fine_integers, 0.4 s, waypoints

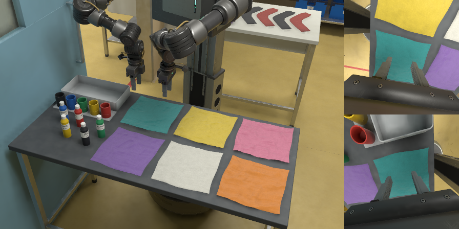R 345 -109 160, 0 1 -100, -96 -28 0, 51. L 296 45 159, 0 0 -100, 96 29 0, 50. Base. Camera 1478 931 1142, -64 -47 -61, -59 80 1
34467,-10927,15950,-25127,18757,57,5054,29649,4543,15892,-18759,-25175,37,4986,0,0,0

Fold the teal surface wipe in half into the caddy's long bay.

34399,-10343,4727,-25133,18786,-48,5054,29733,5142,4747,-18773,-25174,-72,4986,3,0,-1
